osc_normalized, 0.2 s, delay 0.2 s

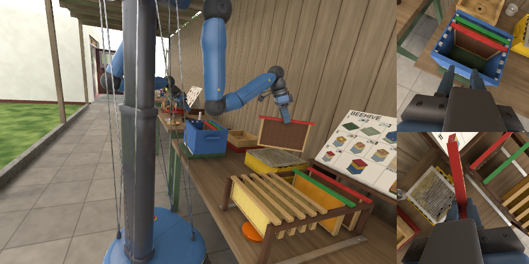R 382 -472 1065, 19 -36 -91, -89 -46 0, 19. L 343 145 1009, 62 -17 -76, -26 -97 0, 36. Base. Camera -563 -690 1227, 75 59 -29, 64 -76 9

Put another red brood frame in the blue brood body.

[0.080, 0.367, 0.003, 0.004, -0.003, 0.382, 0.99, 0.000, 0.000, 0.000, 0.000, 0.000, 0.000, 0.24, 0.000, 0.000, 0.000]
